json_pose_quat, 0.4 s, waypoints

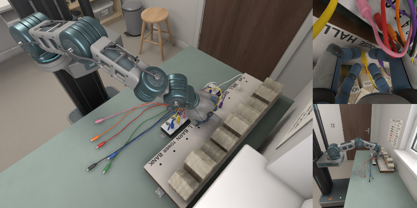R 706 139 809, 25 53 -81, 8 82 57, 28, tips 0 -24 157, 24 0 157, 0 24 157, -24 0 157. Camera 841 -270 1404, -43 41 -80, 74 68 -5
{"arm": {"position": [0.706, 0.139, 0.809], "rotation": [0.111, 0.077, 0.948, 0.290], "gripper": 0.028, "thumb": [0.000, -0.024, 0.157], "index": [0.024, 0.000, 0.157], "middle": [0.000, 0.024, 0.157], "ring": [-0.024, 0.000, 0.157]}}

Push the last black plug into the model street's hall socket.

{"arm": {"position": [0.704, 0.137, 0.825], "gripper": 0.029, "index": [0.023, 0.000, 0.157], "middle": [0.000, 0.025, 0.157]}}
